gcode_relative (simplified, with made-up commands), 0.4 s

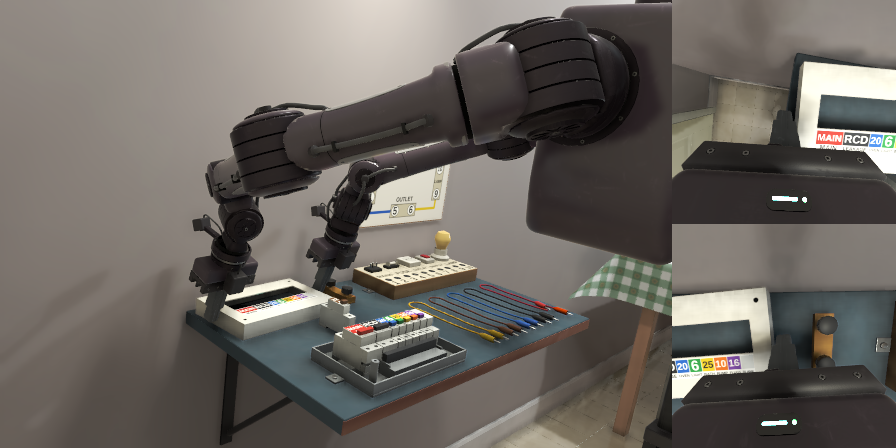R 665 -51 34, 31 4 -95, 8 -100 -1, 0. L 641 234 32, 30 1 -95, 7 -100 1, 0. Base. Camera -228 791 458, 70 -68 -22, -67 -73 12

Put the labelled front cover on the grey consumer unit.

T1 G91 G1 X-0.1 Y9.9 Z-7.3
T2 G91 G1 X1.1 Y-9.8 Z-7.7 A0.0 B-0.4 C0.0 S0.0
